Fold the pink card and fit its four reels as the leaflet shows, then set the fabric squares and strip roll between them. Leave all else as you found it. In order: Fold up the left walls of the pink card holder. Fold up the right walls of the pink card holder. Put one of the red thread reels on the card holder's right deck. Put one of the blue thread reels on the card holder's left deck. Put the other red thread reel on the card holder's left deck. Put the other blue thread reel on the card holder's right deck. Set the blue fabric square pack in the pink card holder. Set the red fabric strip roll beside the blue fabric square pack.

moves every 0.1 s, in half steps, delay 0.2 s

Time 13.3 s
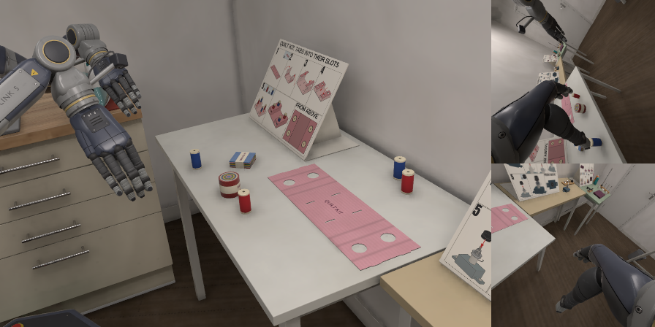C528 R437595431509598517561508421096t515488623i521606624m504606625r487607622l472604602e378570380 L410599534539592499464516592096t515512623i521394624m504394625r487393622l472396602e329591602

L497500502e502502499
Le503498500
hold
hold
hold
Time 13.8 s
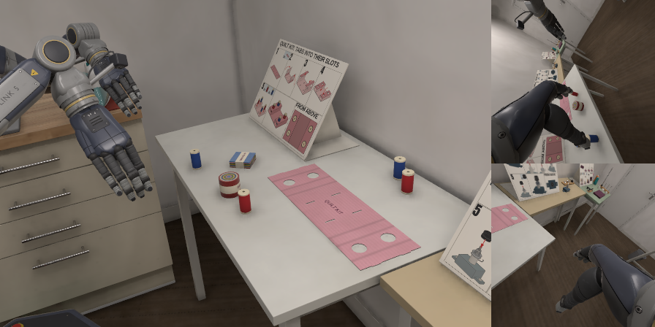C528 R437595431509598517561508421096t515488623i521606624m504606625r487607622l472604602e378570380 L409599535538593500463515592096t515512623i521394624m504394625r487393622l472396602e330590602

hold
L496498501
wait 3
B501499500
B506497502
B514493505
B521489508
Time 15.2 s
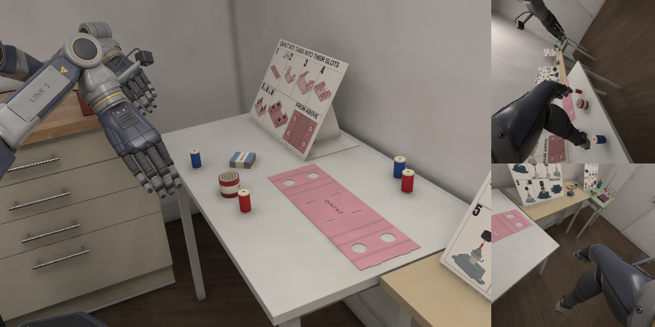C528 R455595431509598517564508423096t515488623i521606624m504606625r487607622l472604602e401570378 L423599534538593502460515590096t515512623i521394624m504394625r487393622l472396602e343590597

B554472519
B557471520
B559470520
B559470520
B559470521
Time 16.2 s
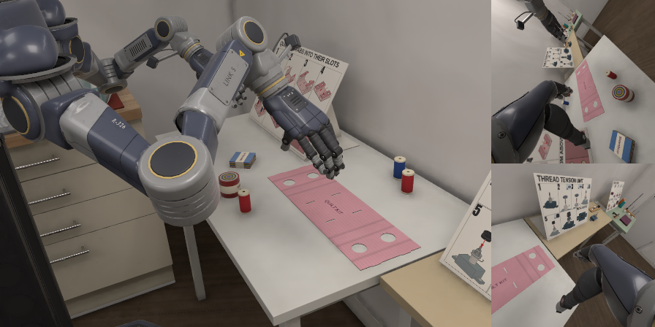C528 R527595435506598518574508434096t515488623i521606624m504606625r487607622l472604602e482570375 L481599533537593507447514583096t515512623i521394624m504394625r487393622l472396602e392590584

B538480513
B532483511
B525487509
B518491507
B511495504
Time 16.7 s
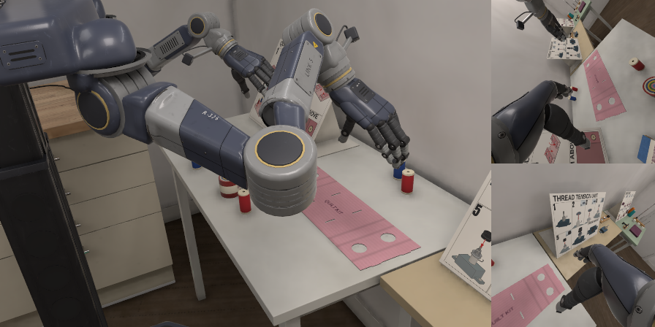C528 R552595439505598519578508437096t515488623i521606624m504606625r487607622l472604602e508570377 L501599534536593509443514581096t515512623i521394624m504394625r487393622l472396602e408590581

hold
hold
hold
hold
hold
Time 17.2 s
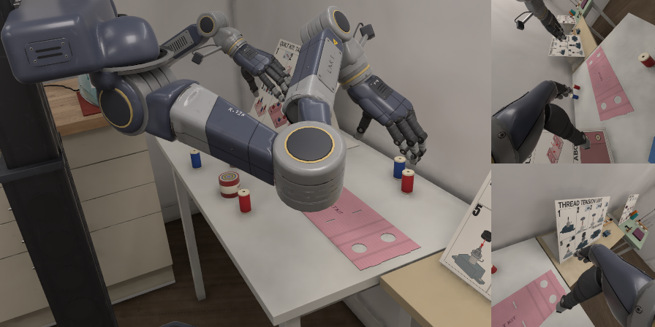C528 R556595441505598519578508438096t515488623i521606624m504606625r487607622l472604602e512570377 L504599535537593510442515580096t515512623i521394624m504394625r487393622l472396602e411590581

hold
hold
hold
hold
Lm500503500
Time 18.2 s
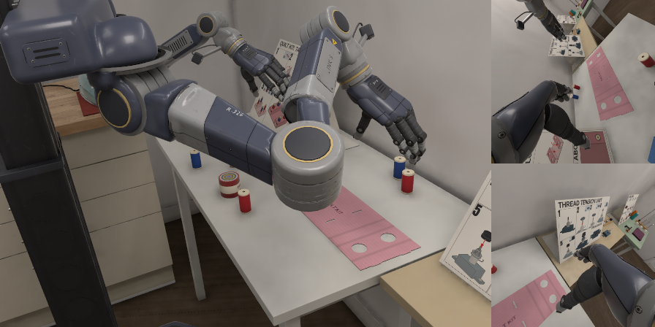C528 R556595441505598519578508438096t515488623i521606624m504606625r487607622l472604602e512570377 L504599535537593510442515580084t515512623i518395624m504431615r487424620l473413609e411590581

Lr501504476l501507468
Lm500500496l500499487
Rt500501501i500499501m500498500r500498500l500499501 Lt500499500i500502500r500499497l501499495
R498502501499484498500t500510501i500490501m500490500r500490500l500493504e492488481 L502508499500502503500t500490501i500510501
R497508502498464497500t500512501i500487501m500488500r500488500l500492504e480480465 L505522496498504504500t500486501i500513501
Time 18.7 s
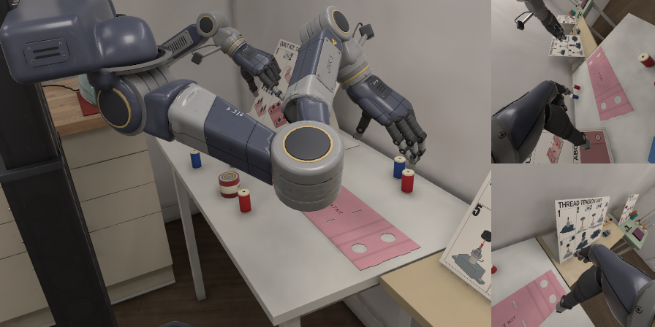C528 R556595441505598519578508438096t515488623i521606624m504606625r487607622l472604602e512570377 L504599535537593510442515580072t515512623i515395624m506456575r490460567l478461562e411590581

R496512501498454497500t500515501i500487500m500488500r500488500l501492504e471492459 L508530494498504504500t500486499i500515494l500500499
R495512504499452496500t500513500i500488500m500488500r500488500l501492503e468508462 L508530494500502503500t500488493i500514487
R495512504499452496500t500512500i500488500m500488500r500488500l500492503e468518469 L508528494499504506500t500487485i500513484
R495512504498450494500t500512500i500488500m500488500r500488500l500491502e467530475 L509524496497506507500t501490485i500503493
R498512504498450494500t500512500i500488500m500488500r500488500l500486501 L509524496499506508500t500496491i500503495
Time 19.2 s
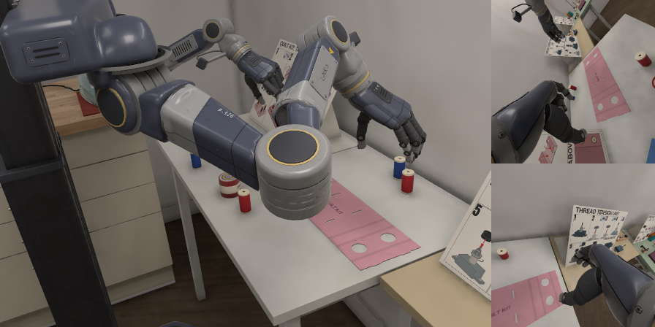C528 R556598442501598518595504470065t515507624i521586625m504588625r488588622l473592608e504569368 L506606534533594508444513581040t515492620i516418615m506456575r490460566l479461560e413593579

R496512505498452497500t500510500i500490500m500488500r500488500 L509528496497508510500t499499498i500500499
R495512504498452497500t500508500i500495500m500495500r500495500l500491499 L509528496497508510500t500495500i501506498m500500498r500500498l500500499
R495512504498450494500t500502500i500497500m500495500r500496500l500497500 L510530497497508510500t500499500i500500499m500501500r500501500l501500500
R495512504498450494500t500499500i500499500m500499500l500496500 L509530496497508510500t501494499i501505499m500500498r500500499l500500499
R495512504498452497500t500506498i500495499m500496499e482508488 L509530496497508510500t500501498i500498499m500500501r500500501l500500501
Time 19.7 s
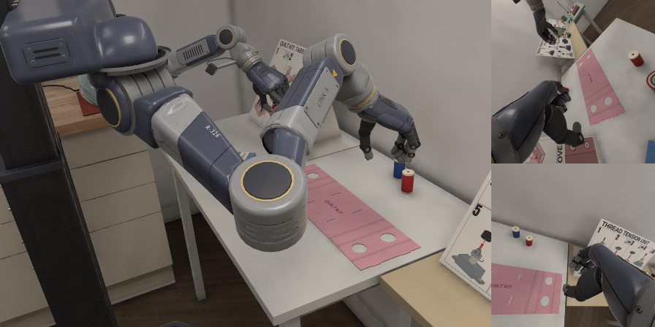C528 R555602443497599515599500517035t515522625i521571625m504573625r488573622l473575609e496576362 L509614533525597503448511585028t516483609i516424608m506456573r490460565l479461559e418593579

R495514504498452497500t500501500i500499500m500499500e487504492 L509530496497506510500
R496514505498450494500t501508498i500496499m500498499e492506496 L509532496497506510500
R495514506498450494500t500498501i500502501m500501501 L509532496497508510500i500499500
R494512505498450497500m500501500 L509530496497508510500
R495512506498450497500 L510528497497508510500
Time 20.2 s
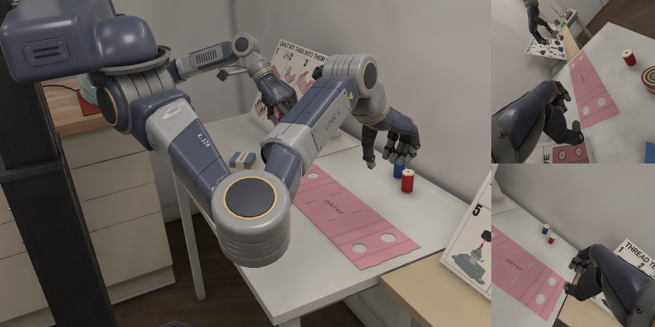C528 R554606444495599511580497560026t515527623i521567625m504569625r488571622l472572609e493578361 L512623532516599499454509588029t516483607i516423607m506456574r490460566l478461560e424594577

R495514506498450494500t500499500i500501500 L509528496497508510500
R493522507498452494500 L508528497497506507500e521496495
R490530510496452495500 L505526496
R484550519496450495500 L503522498500502500500
R478574528498450497500e515528528 L503522498500502503500
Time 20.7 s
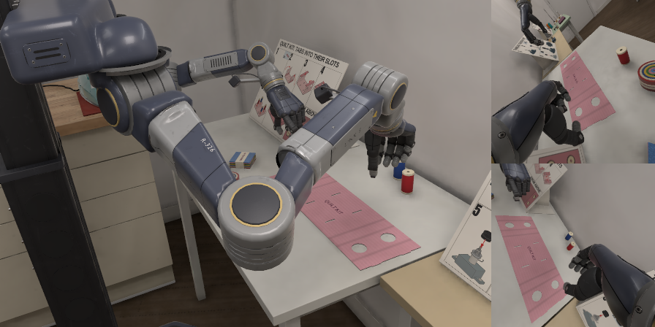C528 R553611446495600507544496590032t515524624i521570626m504570625r488571622l472572609e496581364 L515631531507600495459508591029t516483607i516423607m506456574r490460566l478461560e430594576

R478582531498452497500 L504524499
R481578528498452494500 L504524499
R482566523498456494500 L503522498500502503500
R484554516498460497500 L500522497
R491544511498462497500 L500524497498502501500
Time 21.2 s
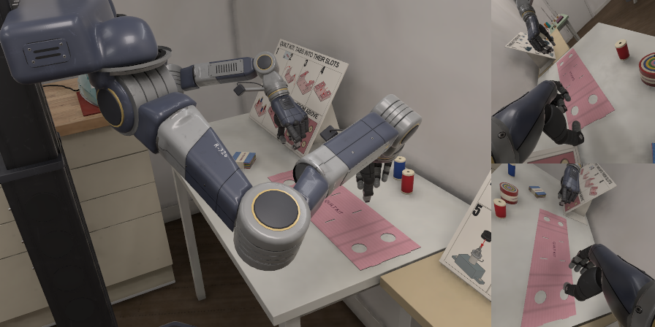C528 R549631453497600502499497600032t515524624i521570626m504570625r488571622l472572609e499589373 L516638530506600495460507591029t516483607i516423607m506456574r490460566l478461560e432596574

R493538510499462496500e523498528 L502524499500502503500
R493530507499468496500 L503520498
R495522504498476497500 L502514499500502500500
R496512501499486498500 L499508498
R497504500 L497504500
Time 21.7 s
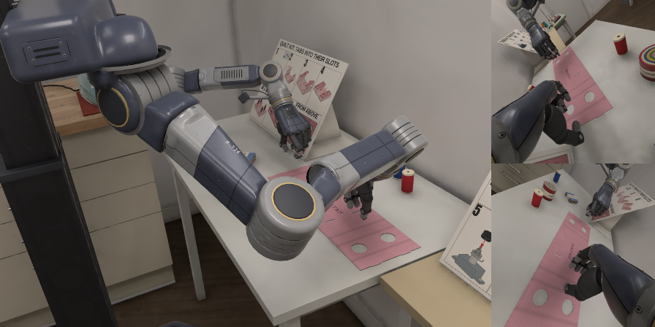C528 R547642456500600500466500594032t515524624i521570626m504570625r488571622l472572609e504590380 L517644530503600494462507592029t516483607i516423607m506456574r490460566l478461560e434598572

L497502500500500500500
R498498501500500500500
R498498501
hold
hold
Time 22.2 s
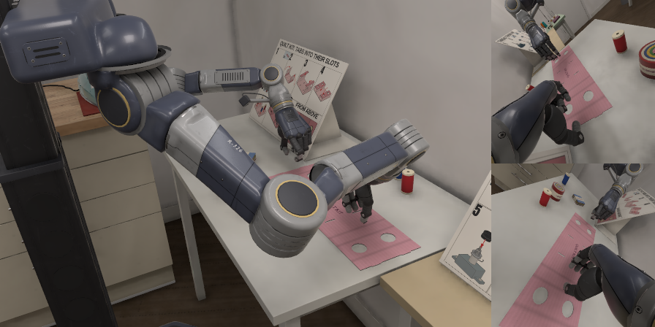C528 R546643456500600500462500593032t515524624i521570626m504570625r488571622l472572609e505590380 L517645530503600494462507592029t516483607i516423607m506456574r490460566l478461560e434598571

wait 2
R497498500
hold
R497498500
hold
R497498500
R497502500 L500504500
R497518500 L497516500
R497532500 L496528498
R497536500 L497534500
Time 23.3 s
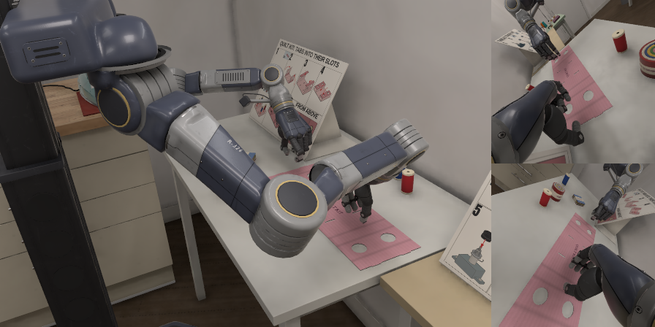C528 R546645456500600500462500593032t515524624i521570626m504570625r488571622l472572609e504591380 L517647530503600494462507592029t516483607i516423607m506456574r490460566l478461560e434599571

R497534500 L497534500e504506495
R497528500 L497532500500500500500
R497520500 L498528497
R497514500 L499522496
R497516500 L499516496
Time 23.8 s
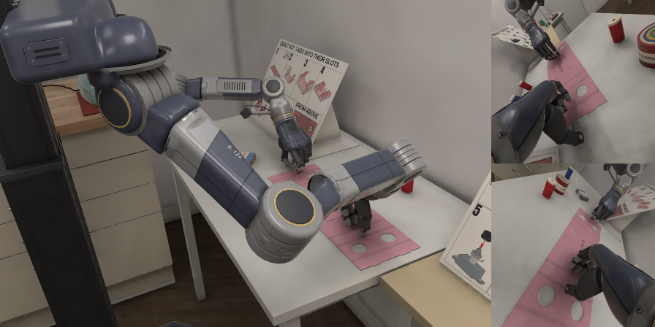C528 R546653456500600500462500593032t515524624i521570625m504570625r488571622l472572609e503595382 L517656529503600494462507592029t516483607i516423607m506456574r490460566l478461560e433601569

L503508490
L507508485
R499516498 L507508483
L506508484
Ri500502500
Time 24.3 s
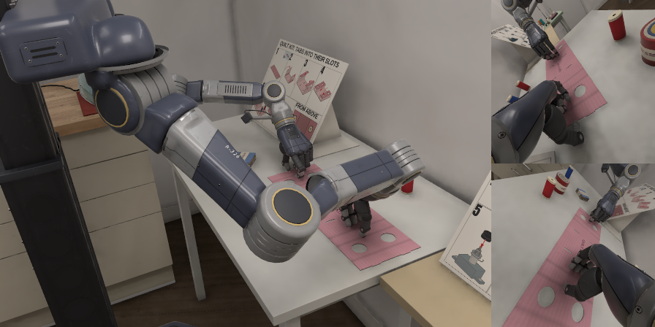C528 R546653456500600500462500593032t515523624i521569625m504570625r488571622l472572609e503595383 L518657527503600494462507592029t516483607i516423607m506456574r490460566l478461560e435602567

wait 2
Rt500504500i500499500m500499500
Rt501510499i500496500m500498500 L501506492
Rt501516497i500493499m500496499 L500498493
Rt501515497 L500490493
Rt501508498i500496499 L501482492500500500500t501498500
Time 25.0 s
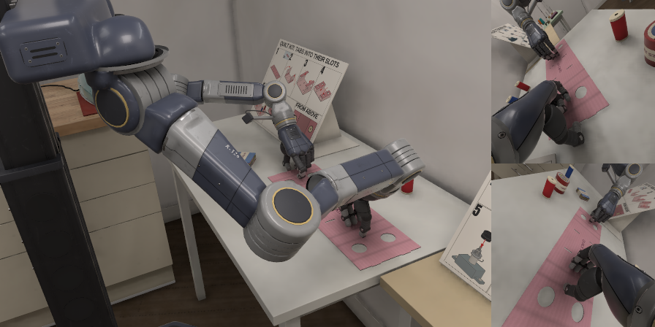C528 R546653456500600500462500593025t515528624i521567625m504568625r488571622l472572609e503595383 L518657526503600494462506592030t516484607i516423607m506456574r490460566l478461560e435602567

Rt500498501i500500501m500501501 L501476492504500502500
Rt499493501i500503501 L501474492508500504500
Rt499492502i500504501m500503501 L502474489511500505500t500499499
Rt499492502i500505501m500503501 L505474486514500505500e525470511
Rt499492502 L507474485515500507500t499501500
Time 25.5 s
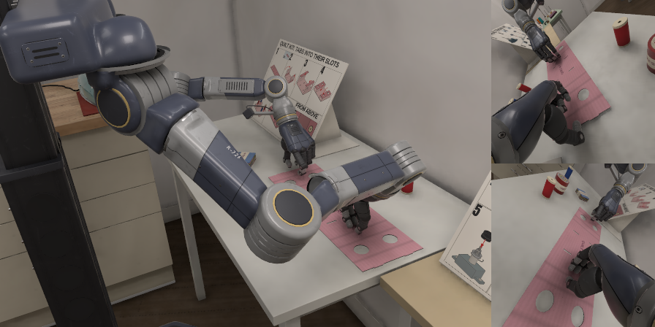C528 R546653456500600501462499593015t516535622i521563624m504566624r488571622l472572609e503595383 L519652525501600498462502592028t517483607i516423607m506456574r490460566l478461560e438599569

L508474484516500506500
Rt499491502 L506478481516500506500
L506482481515500507500
L503484490511500505500
Ri500506501 L497484510500500500500
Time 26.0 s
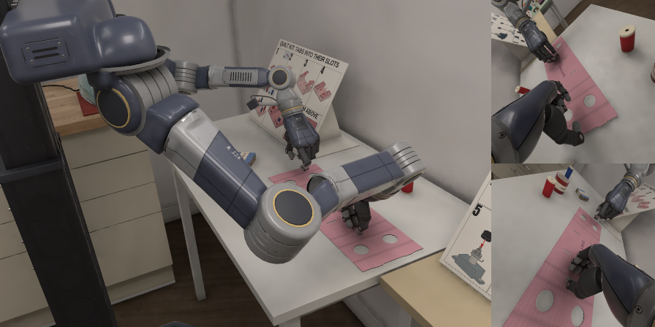C528 R546653456500600501462499593017t516534622i521564624m504567624r488571622l472572609e503595382 L520646521495599513462487592029t516483607i516423607m506456574r490460566l478461560e447591570

L489486525490500497500t500495499i500505500
Ri500505502 L486496532483500493500
L486506532479500491500t501495500i501505501
L486512532475500489500i501503500
Rm500503501 L487516529475500489500i500502500
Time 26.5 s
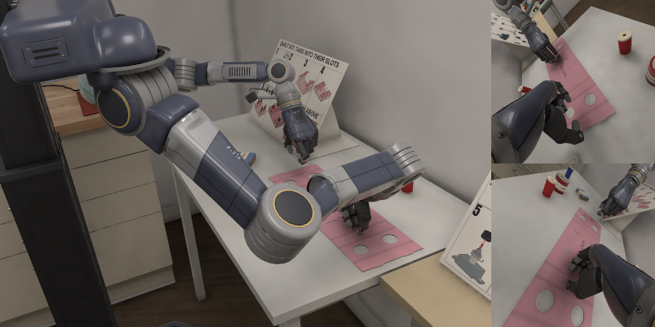C528 R546653456500600501462499593018t516533622i521564624m504567624r488571622l472572609e503595382 L519643525498600506462493592023t516479606i517427607m506456574r490460566l478461560e439594572

L489514523480500492500t500499500e468522496
L492510516486500495500t500501500i500502500e482510498
L496506508493500497500t500498499i501505499m500500498r500500498l501500498
L498502504497500500500t500500499i500501500m499500500r500500499l501500500
L500500500t500499500i500498500m500500501r500500501
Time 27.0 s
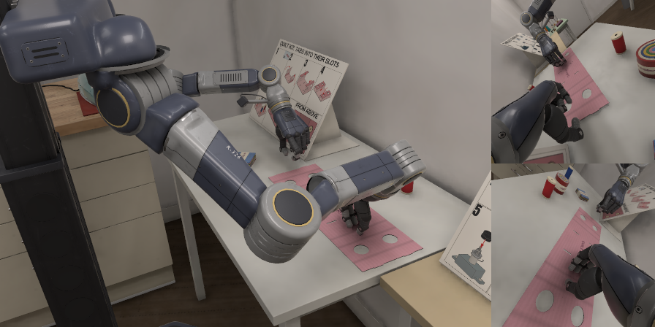C528 R546653456500600501462499593020t515531622i521564624m504568624r488571622l472572609e503595383 L516646531506599488462513592019t517478607i517430607m506456574r490460566l478461560e431600571

Lm500500501r500500501l500500501
Rt500493502
hold
hold
hold
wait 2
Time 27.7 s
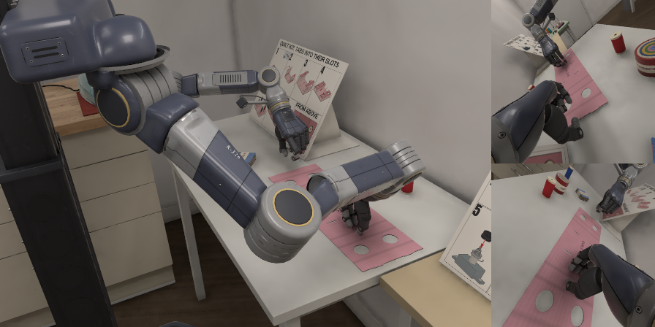C528 R546653456500600501462499593020t516531623i521564624m504568624r488571622l472572609e503595383 L516646531506599487462514592018t517476606i517430607m506456574r490460566l479461560e431600571

L504516492504500502500t500506500i499494500
R498516497 L507534485507500503500t499507500i499493500
L506542481508500504500
R498518497 L506540484507500503500
R498520497 L503534488506500501500
L503524490503500500500
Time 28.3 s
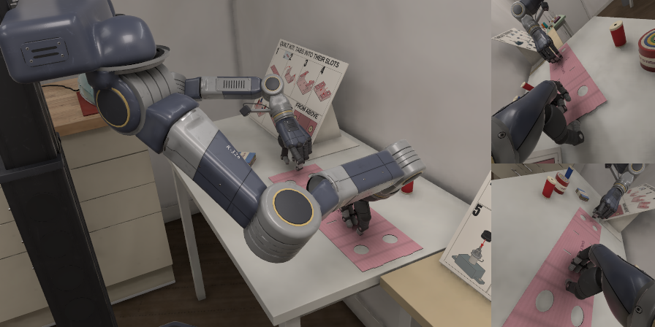C528 R546653456500600501462499593020t516531623i521564624m504568624r488571622l472572609e503595383 L518655528503600492462508592028t516483606i516423607m506456574r490460566l479461560e434601568

L505512489
L505506486
L506506484
L506506484
L503506488
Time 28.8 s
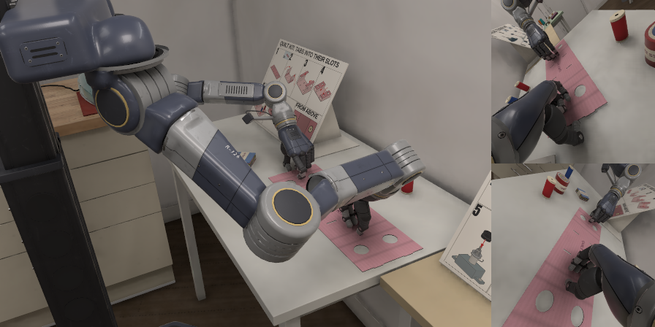C528 R546653456500600501462500593020t516531623i521564624m504568624r488571622l472572609e503595383 L519657526503600494462506592029t516483607i516423607m506456574r490460566l479461560e436602567

hold
Lt500499500
hold
L501506492
L501498492e502496503
L500490490
L502484489500500500500t500497499
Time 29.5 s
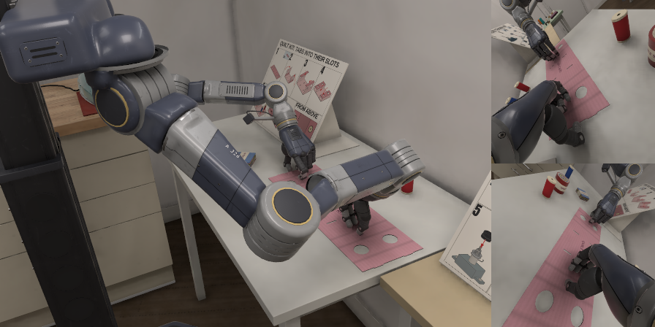C528 R546653456500600500462500593020t516531623i521564624m504568624r488571622l472572609e503595383 L519657525503600495462506592030t516485607i516423607m506456574r490460566l479461560e437601567

L503480488503500500500
L503476483505500504500t499496498
L505472479508500504500
L508472477512502506500t499495497
L508474474515502507500
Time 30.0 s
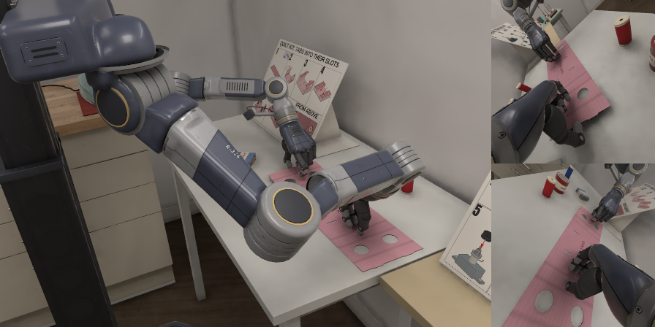C528 R546653456500600500462500593020t516531623i521563624m504568624r488571622l472572609e503595383 L519653524501600498461502592031t517486608i516423607m506456574r490460566l479461560e438598569

L509474471515500507500t499494497
L508476470515500507500
L509482471514500505500t499495497
L505486476511500505500t499496497e530474498
L498486494501500502500
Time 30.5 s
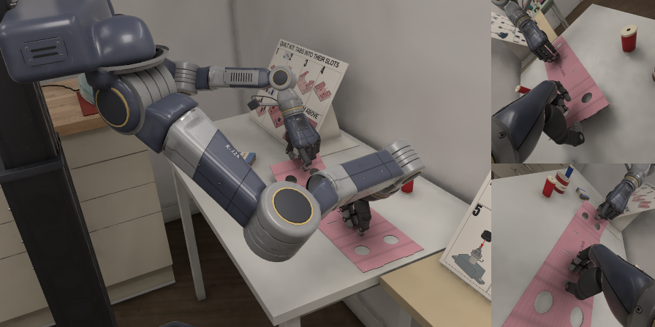C528 R546653456500600500462500593021t516529623i521563624m504568624r488571622l472572609e503595383 L521646521495599512462487591029t516483607i516423607m506456574r490460566l479461560e447591569

L492488513493500497500t500499499i500504500
L487494527485500493500t500502501i500505500
L486502532479500491500t501503501
L485510533476500490500t501501501i500500501
L486516532473500490500t501494499i501505498m500500499r500500499l500500499
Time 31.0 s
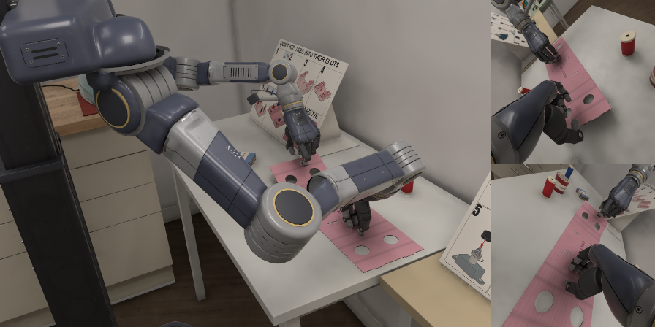C528 R546653456500600500462500593021t516530623i521564624m504569624r488571622l472572609e503595383 L520643523498600508462492592025t516481606i516427607m506456574r490460566l479461560e441593572

L490516527477500492500t500497500i500503500m500500499r500500499
L494512519485500493500t500496500m500500501r500500501
L496506508492500496500t500498500i500503500m501500500r500499500
L498502504497500500500t501489497i502512495m500500497r500500498l500500498
Lt500499500i500502500m500500499r500500499l501500500
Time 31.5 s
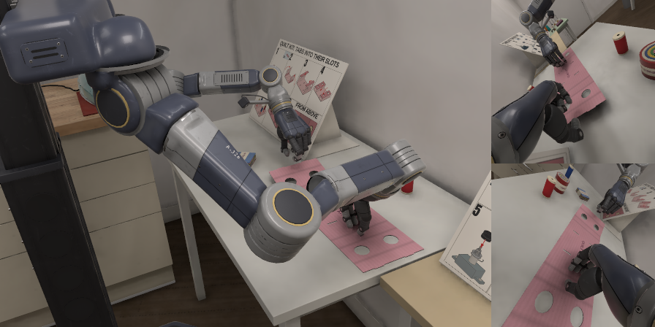C528 R546653456500600500462500593021t516530623i521564624m504569624r488571622l472572609e503595383 L517646530506599488462513592019t516477606i517430607m506456574r490460566l478461559e432600570

Lt500502501i499495502m500500501r500500501
Lt500505502m500500502
Lr500500501l500500501
L500504497i500499500
L501518494493500497500
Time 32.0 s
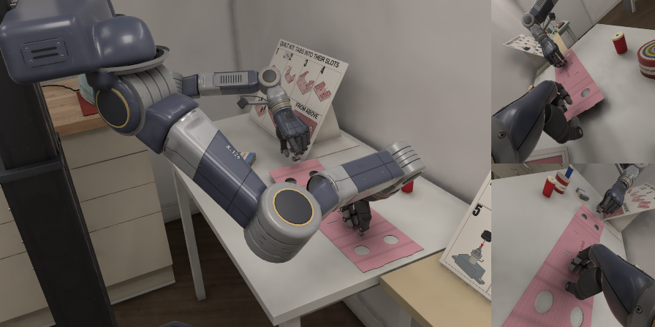C528 R546653456500600500462500593021t516530623i521564624m504569624r488571622l472572609e503595383 L517646530506599487462514591018t517476606i517430608m506456574r490460566l479461559e432600570

L503534493486500495500
L505538489486500495500e498518484
L506534484
L509524479
L511512475507500503500
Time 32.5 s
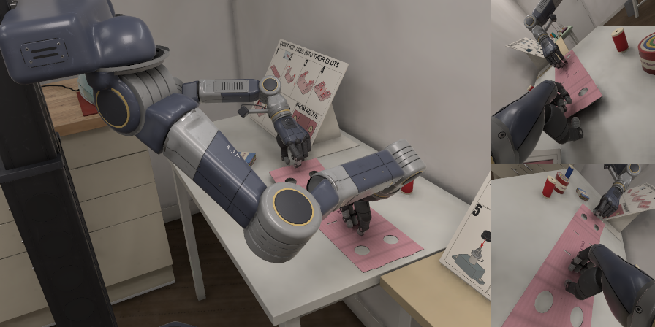C528 R546653456500600500462500593021t516530623i521564624m504569624r488571622l472572609e503595383 L518653528508598480463522590018t517476607i517430608m506456574r490460566l479461560e431604567

L508504480517500507500
L503500488527500510500
L503498493531500512500
L503498493532500514500
L503498493535500514500
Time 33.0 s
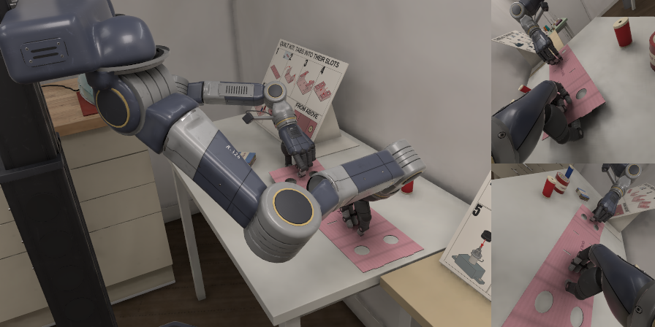C528 R546653456500600500462500593021t516530623i521564624m504569624r488571622l472572609e503595383 L519655524503600494462507592019t517477607i517430607m506456574r490460566l479461560e438600568

L504498492535500514500t500499499e553456501
L505500489535500514500i499498502e558454495
L503500488536500516500t500498498i499497503
L506500484536500516500i499496504
L508500480538500515500t500497498i499495505
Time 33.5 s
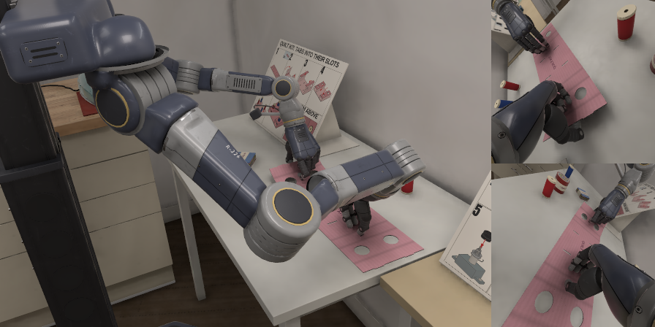C528 R546653456500600500462500593021t516530623i521564624m504568624r488571622l472572609e503595383 L520654523490596525463473589019t517478608i518432605m506456574r490460566l479461560e452589567

L506498478538500515500t499497498
L506496478535500514500t499499497i498491504
L508492477523500511500i498490504
L511488470511500505500t498500498i497487503
L511488467504500502500t498502499i498489501
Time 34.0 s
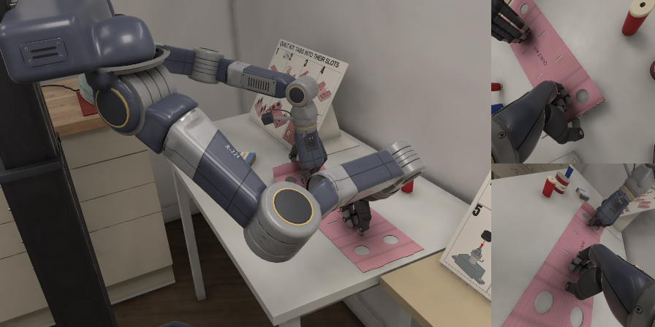C528 R546653456500600500462500593021t516530623i521563624m504568624r488571622l472572609e503595383 L521651520478581554468442575018t517478606i517433607m506456574r490460566l479461560e467581557

L513486463i499497499
L515486462i501503498
L514490465t500500499i501505498e518490474
L504502485494500499500e505496496
Re501502502 L495514506492500499500i500502499
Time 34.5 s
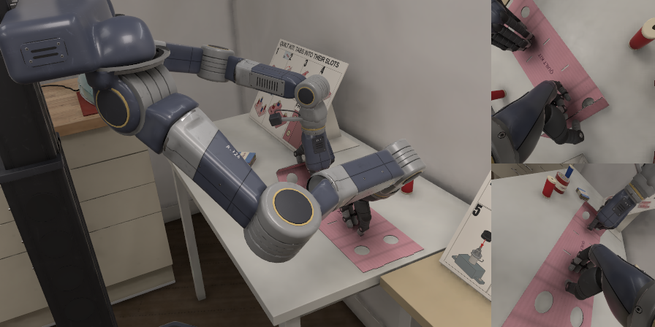C528 R546653456500600500462500593021t516530623i521564624m504568624r488571622l472572609e503595383 L525647511477579556469439573026t516481606i516424608m506456574r490460566l479461560e472579550

L493518515492502499500
L494518512493502497500t501499499
L494518509493500497500
L493514507492500499500t499500499i500498500
L493492507485500496500
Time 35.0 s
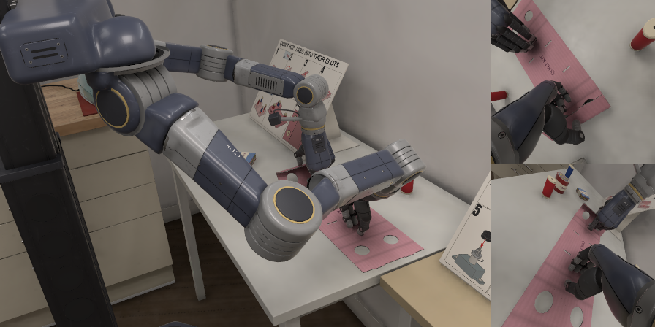C528 R546653456500600500462500593021t516530623i521564624m504568624r488571622l472572609e503594382 L524650514479583552468444576026t517482606i516426607m506456574r490460566l479461560e469581554

L494468509477500492500t498503502i499495502
L494460512473500490500t497508508i499493507
L492462513473500490500t497509508
L494468512473500490500t499505505
L497474512472500488500t501501501
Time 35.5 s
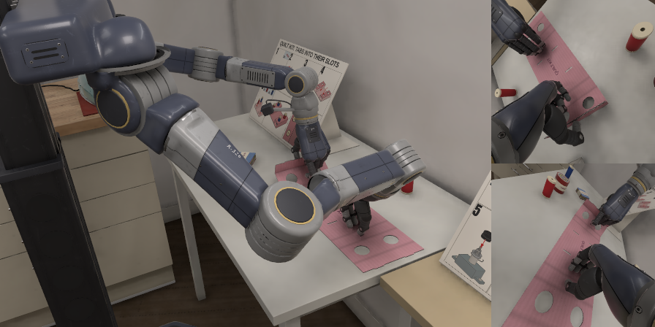C528 R546653456500600500462500593021t516530623i521564624m504569624r488571622l472572609e503594382 L522644516485592537465460585035t515487611i515418612m506456574r490460566l479461560e459583564

L497478510470500489500
L496478508470500489500e457520519
L496478508472500488500
L497478510475500489500
L499488506483500493500
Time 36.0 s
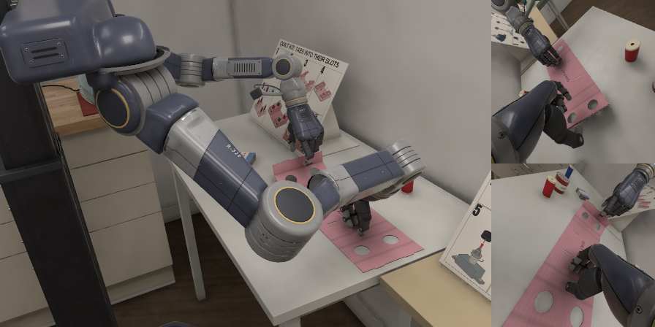C528 R546653456500600500462500593021t516530623i521564624m504569624r488571622l472572609e503594382 L521637518496599510462489592038t515490614i515417614m506456574r490460566l479461560e447589571

hold
L500500500
hold
hold
Lt500502502i500497503m500500504r500500501
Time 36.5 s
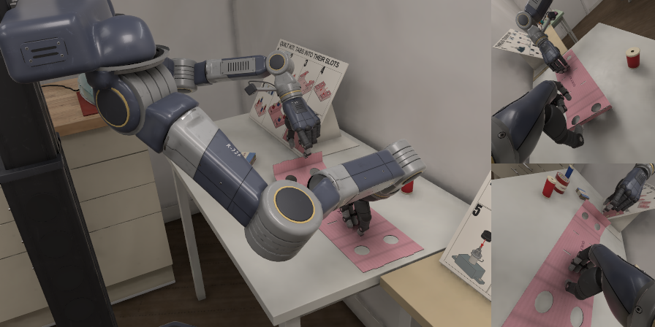C528 R546653456500600500462500593021t516530623i521564624m504569624r488571622l472572609e503594382 L521635519500600500462500592038t515490614i515417614m506456574r490460566l479461560e443592571

Lt501508508i501490509m499495523r500502512l500501504
Lt500516510i504482510m498472544r498491538l501500525
Lt500517506i505483505m497448543r497454553l497477546
Lt500512501i505492501m499449525r496436539l492442539
Lt500507499i502496499m501465506r499446514l492438515
Li501498500m500483500r501475500l497465497
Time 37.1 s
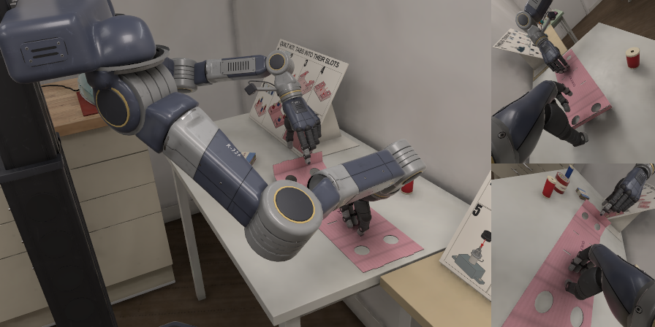C528 R546653456500600500462500593021t516530623i521564624m504569624r488571622l472572609e503594382 L521635519500600500462500592085t515507624i519397624m503419623r487435618l477451600e443591571

Lr501491498l500487494
Ll500494497
L500510500493500497500t500492502i500507502m500505500r500504499l500500501
L498524501480500492500i500505501l500501501
L498542501469500488500t500494501i500505501m500505500r500506500
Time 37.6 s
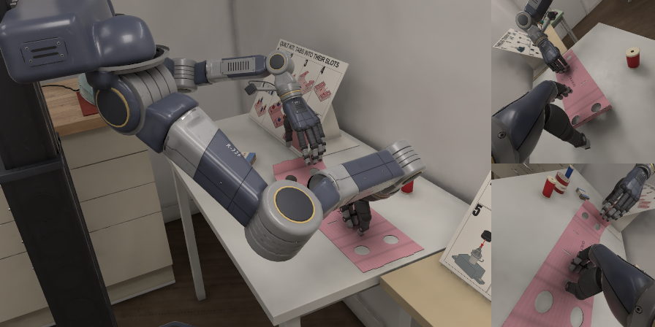C528 R546653456500600500462500593021t516530623i521564624m504569624r488571622l472572609e503594382 L521635519501600499462501593096t515512623i521394624m504394625r487394621l472397603e443593571

L502558496468500486500i500501500m501500500l500502501
L509554481472500488500t500492501i500504501m500502500
L514538465480500492500t499500500i500502500m500503500e498530474
L517520456485500493500t500495501i500502500m500502500e510516480
L517506456489500495500t500504499i500499499m500502500
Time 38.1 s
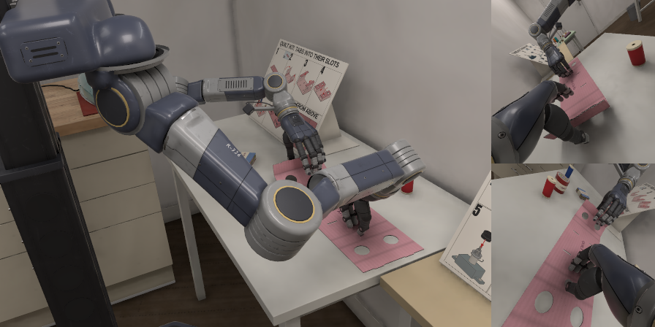C528 R546653456500600500462500593021t516530623i521564624m504568624r488571622l472572609e503594382 L523647515511596474463529589085t515501625i521402626m504400625r488401621l472401605e436606563

L517498458493500497500m500501500
L516496457495500496500
L515486462496500498500
L512470472
L511462475
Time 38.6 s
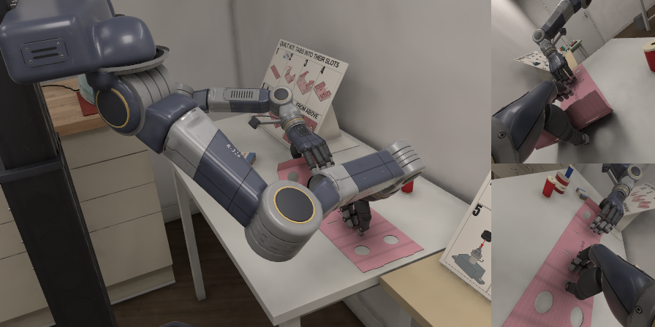C528 R546653456500600500462500593021t516530623i521564624m504568624r488571622l472572609e503594382 L527647504514593466465537586089t515506624i521402625m504402625r488401621l472402605e440607559

L513462466
L516470457t500494501e525486497
L519484452t500492502e529488492
L521498450t500492502e528494485
L520508453t500492502e525498480
